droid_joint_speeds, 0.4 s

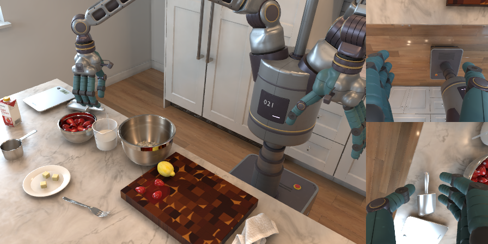R joints 25 53 -22 58 5 62 -61, 712 -662 90, -2 9 -100, 93 38 1, 68, tips 0 -49 232, 37 47 235, 0 47 235, -37 47 235. L joints -5 11 -15 123 -24 46 97, 511 328 268, 0 0 -100, 0 -100 0, 202, tips 0 120 232, 37 -117 234, 0 -117 234, -37 -117 234. Torso joints 233. Camera 1539 523 900, -66 -51 -56, -64 77 5

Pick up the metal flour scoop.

[-0.02, -0.02, 0.00, 0.04, -0.01, -0.01, 0.01, 0.71, 0.000, 0.009, -0.001, 0.000, -0.008, -0.001, 0.000, -0.008, -0.001, 0.000, -0.007, -0.001, 0.00, 0.00, 0.00, 0.00, 0.00, 0.00, 0.00, 0.00, 0.000, 0.000, 0.000, 0.000, 0.000, 0.000, 0.000, 0.000, 0.000, 0.000, 0.000, 0.000, 0.000]
